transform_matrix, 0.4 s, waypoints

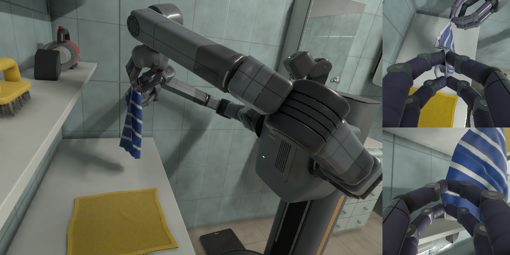R 616 -451 1160, 69 54 -47, -63 78 -3, 0, tips 22 -4 176, 22 9 177, -22 6 177, -22 -11 178. L 606 -223 1295, 16 -64 -76, -98 -21 -3, 0, tips 22 7 177, 22 -11 177, -22 -5 177, -22 7 177. Camera 690 588 1445, -32 -88 -35, -95 30 11
right matrix: -0.353 -0.627 0.695 0.616 -0.316 0.779 0.542 -0.451 -0.881 -0.028 -0.473 1.160; gripper: 0.000; thumb: 0.022 -0.004 0.176; index: 0.022 0.009 0.177; middle: -0.022 0.006 0.177; ring: -0.022 -0.011 0.178
left matrix: 0.142 -0.977 0.156 0.606 -0.743 -0.209 -0.636 -0.223 0.655 -0.026 -0.756 1.295; gripper: 0.000; thumb: 0.022 0.007 0.177; index: 0.022 -0.011 0.177; middle: -0.022 -0.005 0.177; ring: -0.022 0.007 0.177

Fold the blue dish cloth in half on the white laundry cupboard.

right matrix: -0.268 -0.685 0.678 0.626 -0.557 0.684 0.471 -0.474 -0.786 -0.251 -0.564 1.179; thumb: 0.022 0.023 0.160; index: 0.022 -0.029 0.153; middle: -0.022 -0.032 0.153; ring: -0.022 0.029 0.153
left matrix: 0.032 -0.959 0.282 0.618 -0.803 -0.192 -0.564 -0.221 0.595 -0.209 -0.776 1.277; thumb: 0.022 -0.021 0.160; index: 0.022 0.030 0.153; middle: -0.022 0.033 0.152; ring: -0.022 -0.030 0.153
